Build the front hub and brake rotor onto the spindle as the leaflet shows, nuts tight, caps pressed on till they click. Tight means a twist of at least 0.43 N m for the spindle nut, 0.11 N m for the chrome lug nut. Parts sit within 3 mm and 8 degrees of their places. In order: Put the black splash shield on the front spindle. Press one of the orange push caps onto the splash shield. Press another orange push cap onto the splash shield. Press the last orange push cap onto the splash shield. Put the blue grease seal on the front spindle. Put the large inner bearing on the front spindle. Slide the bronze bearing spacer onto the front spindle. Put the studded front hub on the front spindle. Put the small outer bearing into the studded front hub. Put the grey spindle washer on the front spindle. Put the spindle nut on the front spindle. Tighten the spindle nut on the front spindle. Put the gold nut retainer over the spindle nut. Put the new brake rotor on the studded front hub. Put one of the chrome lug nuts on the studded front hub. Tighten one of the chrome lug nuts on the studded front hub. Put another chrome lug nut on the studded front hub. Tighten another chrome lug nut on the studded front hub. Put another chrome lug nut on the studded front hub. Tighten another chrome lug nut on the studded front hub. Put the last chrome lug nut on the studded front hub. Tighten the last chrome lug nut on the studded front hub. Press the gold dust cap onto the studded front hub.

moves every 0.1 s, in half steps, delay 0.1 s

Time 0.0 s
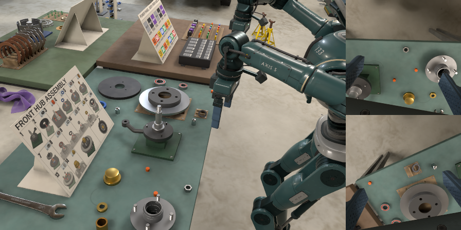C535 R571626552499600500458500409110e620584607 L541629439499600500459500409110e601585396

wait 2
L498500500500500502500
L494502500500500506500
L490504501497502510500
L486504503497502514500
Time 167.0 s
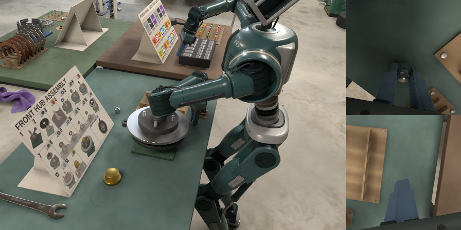C535 R514663617466594496489500599000e588610669 L533707536500600500465500594018e497641472

L494458498500498500500
L486442495500492500500
L477434490500482500500
L459424481500468500500e497450458
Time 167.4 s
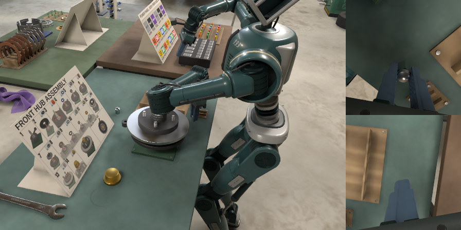C535 R514663617466594496489500599000e588610669 L531697535500600500461500592018e496635469

L444418474500456500500e502442444
L434418469500452500500
L428420466498450500500
L427426464498452500500
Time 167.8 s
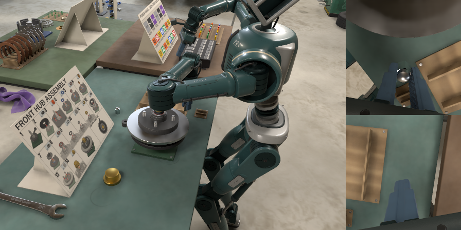C535 R514663617466594496489500599000e588610669 L521682531500600500438500578018e497626459

L423428464498452500500
L426434466500454500500
L436444469500458502500
L454474478500470502500
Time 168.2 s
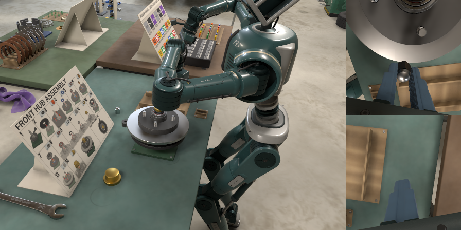C535 R514663617466594496489500599000e588610669 L504665522500600501412500548018e502617447

L475506488498484500500
L488514495
hold
hold
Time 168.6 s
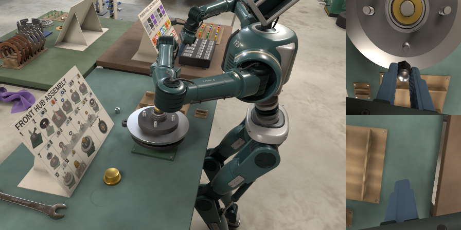C535 R514663617466594496489500599000e588610669 L499665520500600500408500538018e502617446

hold
L497504490
L494508477
L492510471
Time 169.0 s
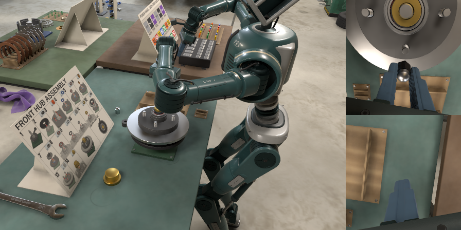C535 R514663617466594496489500599000e588610669 L498665518500600500408500539018e504618443

L492510475
L495508486
L498508494
L500510500
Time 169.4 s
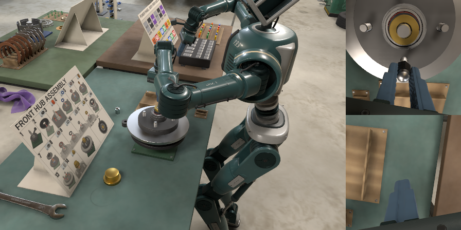C535 R514663617466594496489500599000e588610669 L497667514500600500408500539018e506619440

L500512500
L500512500
L500512500
L500508500
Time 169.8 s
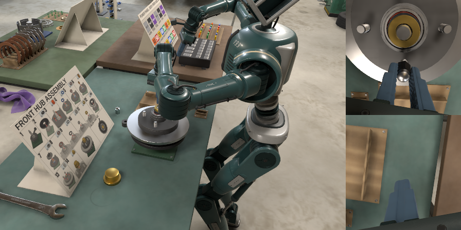C535 R514663617466594496489500599000e588610669 L497670514500600500408500539018e506620440

hold
hold
L500508500
L500516500
L500514500
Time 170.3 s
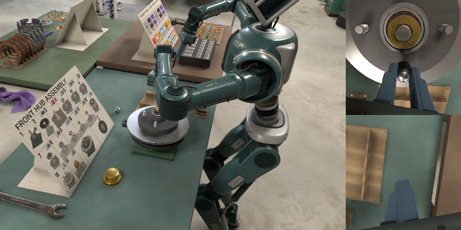C535 R514663617466594496489500599000e588610669 L497671514500600500408500539018e506621440

hold
hold
L502504498500546500500
L502504500500594500500e500494496
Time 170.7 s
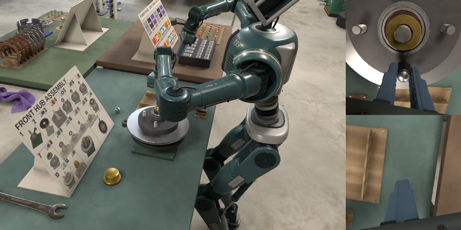C535 R514663617466594496489500599000e588610669 L497672514500600500409500541018e506622440

L500504500500616500500
L500504500500618498500
L500504500500616498500
L502504500500616498500
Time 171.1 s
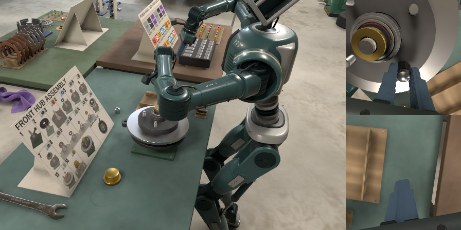C535 R514663617466594496489500599000e588610669 L497672514500600500459500591018e506621440

L502504500500618498500
L502504500500618498500
L502504500500616498500e500494498
L502504500500616498500
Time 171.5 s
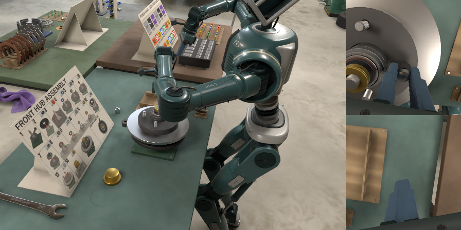C535 R514663617466594496489500599000e588610669 L497672514499600500551501586018e506621440

L502504500500616498500
L502504500500618498500
L502504500500618498500
L502504500498616498500
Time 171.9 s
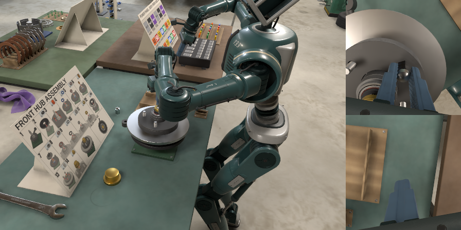C535 R514663617466594496489500599000e588610669 L497672514499600500598501518018e506622440

L502504500498618498500
L502504500498618498500e498496504
L502504500500618498500
L502504500498616498500
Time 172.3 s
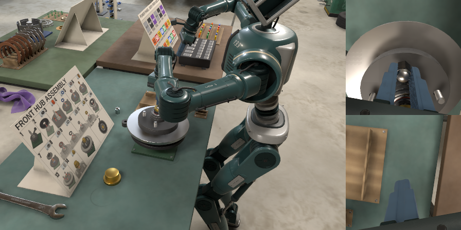C535 R514663617466594496489500599000e588610669 L497672514499600500579501438018e506621440

R500500500 L502504500498618498500
L502504500500616498500
L502504500498616498500
L502504500498618498500e498496504
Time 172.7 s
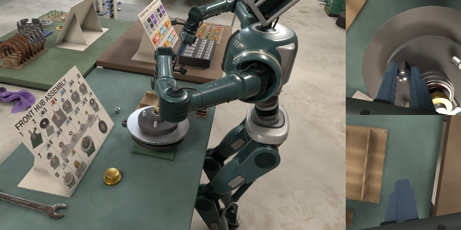C535 R514663617466594496489500599000e588610669 L497673514499600501506501400018e506622440

L502504500500618498500
L502504500498616498500
L502504500498618498500
L502504500500610498500
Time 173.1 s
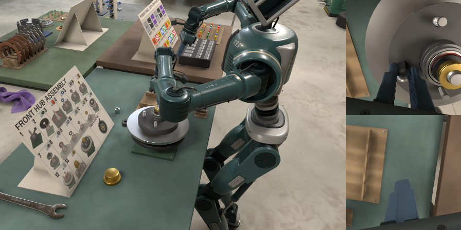C535 R514663617466594496489500599000e588610669 L497673514499600500429500430018e506622440

L502504500500570498500
L502504500498528498500
hold
hold
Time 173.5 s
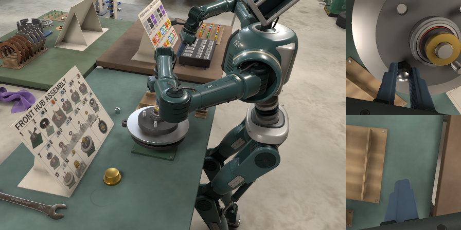C535 R514663617466594496489500599000e588610669 L497673514499600500406499465018e506622440

L502504500500500498510
L502504500500500498507
hold
hold
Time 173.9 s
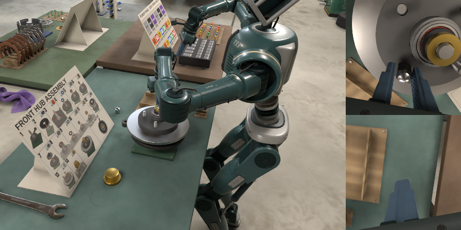C535 R514663617466594496489500599000e588610669 L497673514500600501406500465025e506623440

L500498500498492500500
L500488500498452500500e498484500
L500478500500408500500
L500476500500386502500
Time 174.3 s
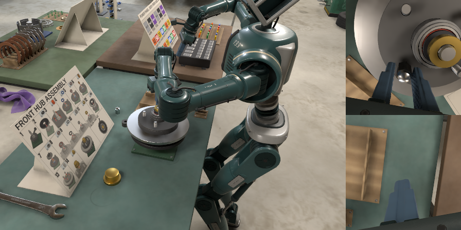C535 R514663617466594496489500599000e588610669 L497672514500600500412500453025e506621440

L500482500500382500500
L500490500500382500500
L500496500498382500500
L500500500498380500500e500490500
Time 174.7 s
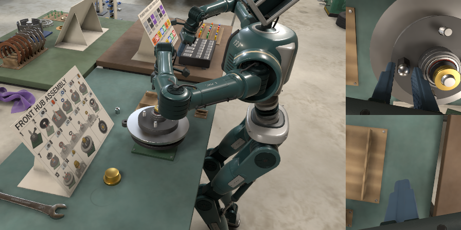C535 R514663617466594496489500599000e588610669 L497668514500600500488500401025e506620440

L500500500500380502500
L500500500500382502500
L500500500500382500500
L500502500500380500500
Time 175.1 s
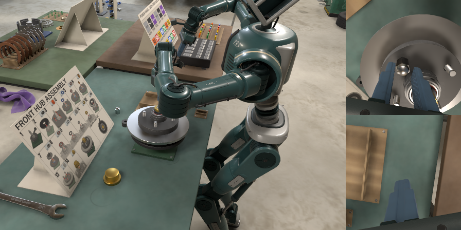C535 R514663617466594496489500599000e588610669 L497668514500600500569500427025e506619440

L500502500500382500500
L500500500500384500500e500494502
L500500500498382500500
L500500500498380502500
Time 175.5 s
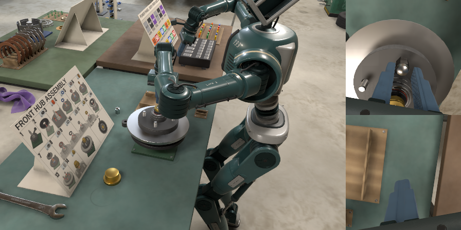C535 R514663617466594496489500599000e588609669 L497668514500600500600500506025e506618440

L500502500500380502500
L500500500500382502500e502492498
Re502504500 L500500500500382500500
L498498500500384500500
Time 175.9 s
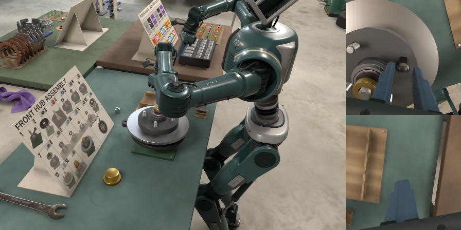C535 R514663617466594496489500599000e588610669 L497669514500600500559500581025e506617440

L500498500500382500500
L500508500498380500500
L500514500498382500500
L500522500500382502500
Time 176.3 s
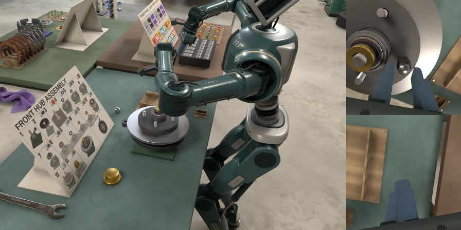C535 R514663617466594496489500599000e588609669 L497669514500600500477500597025e506617440

L500524500500388502500
L500516500500430500500
L500506500500474500475
hold
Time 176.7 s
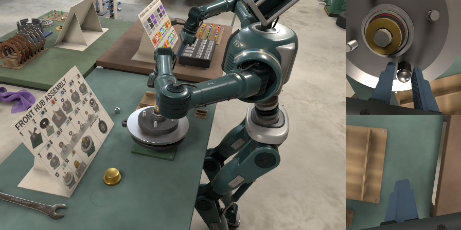C535 R514663617466594496489500599000e588609669 L497673514500600500424500564025e506619440

hold
hold
hold
hold
L500500500500550500500e500492502
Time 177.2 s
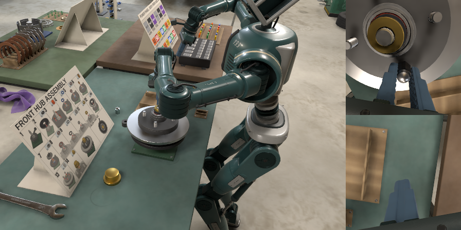C535 R514663617466594496489500599000e588609669 L497673514500600500423500564018e506619440

L500500500500598498500
L500500500500618498500
L500500500500618498500
L500500500500618498500
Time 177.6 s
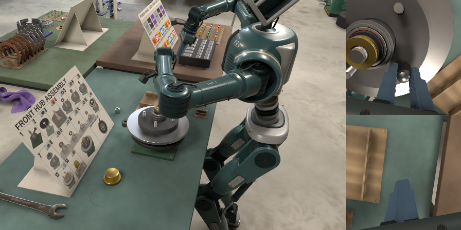C535 R514663617466594496489500599000e588609669 L497673514500600500490500599018e506619440

L500500500500620498500e500496500
L500500500500620498500
L500500500500620498500
L502500500500618498500
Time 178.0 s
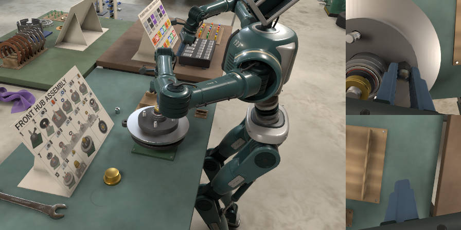C535 R514663617466594496489500599000e588609669 L497673514499600500562500578018e506619440

L502500502500618498500
L502500502500618498500e500498500
L502500502500618498500
L502500502498620498500
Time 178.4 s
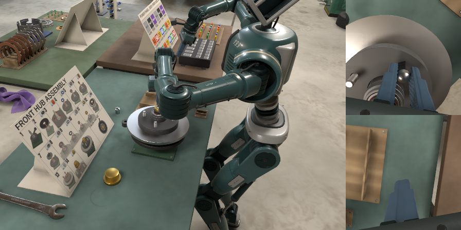C535 R514663617466594496489500599000e588609669 L497673514499600500600501493018e506619440

L502500502498620498500
L502500502500620498500
L502500500500620498500e502496500
L502500500500620498500
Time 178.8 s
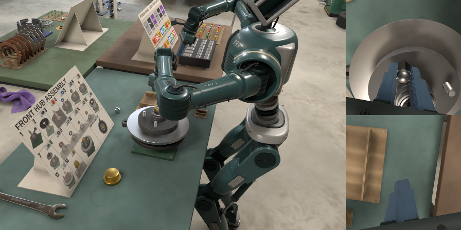C535 R514663617466594496489500599000e588609669 L497673514499600500567501426018e506620440

L504500500498620498500
L504500500498618498500
L504500500498618498500
L502500500498620498500e498498502
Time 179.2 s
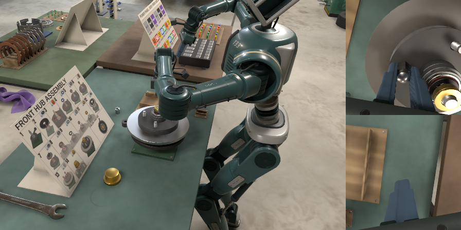C535 R514663617466594496489500599000e588610669 L497673514499600501475500403018e506620440

L502500500498620498500
L502500500498618498500
L502500500498612498500
L502500498498572498500
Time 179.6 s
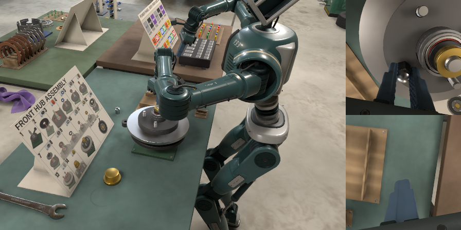C535 R514663617466594496489500599000e588609669 L497673514499600501415500447018e506620440

hold
hold
hold
L502500498498500500510
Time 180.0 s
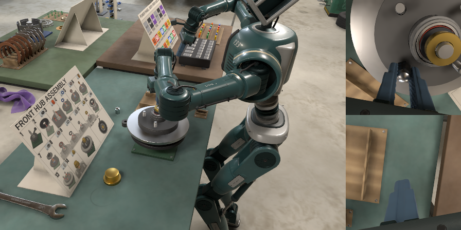C535 R514663617466594496489500599000e588609669 L497673514500600501406500466018e506621440

L502500498498500500507
hold
hold
L500494502500474498500e498490500
